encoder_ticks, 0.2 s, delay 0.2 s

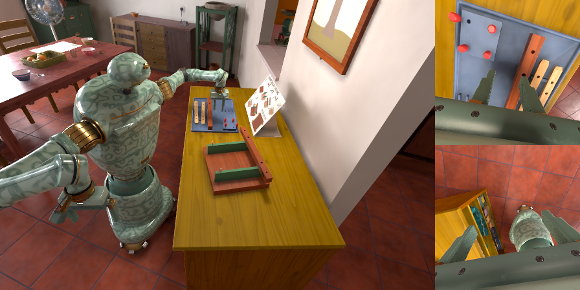R joints 155 88 -113 120 -133 145 -144, 387 -425 230, 0 0 -100, -86 -51 0, 110. L joints 129 110 -100 120 137 -131 1, 327 522 128, 0 0 -100, -84 -54 0, 41. Torso joints 186. Base. Camera 855 -600 851, -32 70 -64, 88 46 6
3809,3046,767,3410,538,3701,408,110,3511,3301,912,3415,3602,563,2054,41,186,0,0,2048

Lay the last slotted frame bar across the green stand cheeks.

3806,3046,766,3410,539,3697,411,110,3515,3464,941,3380,3579,501,1869,41,187,0,0,2048
